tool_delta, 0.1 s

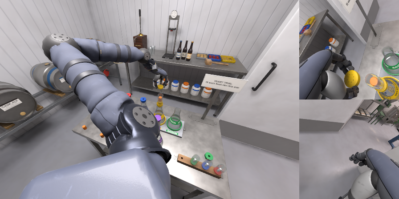R 470 250 -39, 0 100 0, 96 0 27, 96, tips 15 -12 123, 21 106 124, 4 106 125, -13 107 122, -28 104 102. L 70 359 550, 0 100 0, -92 0 -39, 33, tips 15 -22 124, 24 -70 125, 6 -70 125, -10 -43 56, -22 -42 51. Head 75 41. Camera 694, 0 66 76, 100 0 0

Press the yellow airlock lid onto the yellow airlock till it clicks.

L522507505500500515485t500489498i499505499m500505499r500501500l501501501 E499500
